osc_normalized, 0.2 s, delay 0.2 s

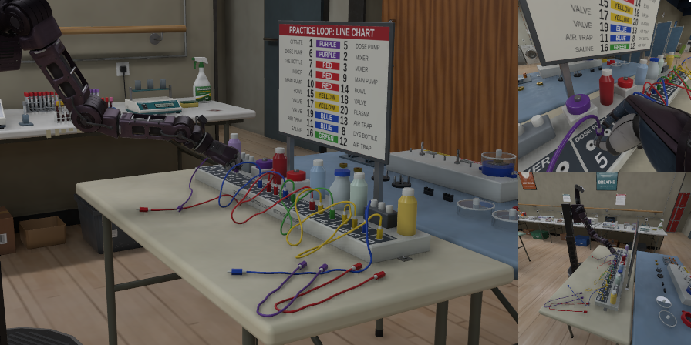R 467 -544 80, 65 0 -76, 1 -100 1, 2, tips 11 29 105, 13 49 106, 6 38 53, -8 36 47, -18 35 42. Base. Camera -1227 -1632 526, 84 50 -22, 51 -86 0

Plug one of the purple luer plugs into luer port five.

[0.032, 0.005, -0.011, 0.000, 0.000, 0.000, 1.00, -0.003, 0.025, -0.016, 0.005, -0.025, -0.013, 0.000, 0.000, 0.000, 0.000, 0.000, 0.000, 0.000, 0.000, 0.000, 0.000, 0.000, 0.000]
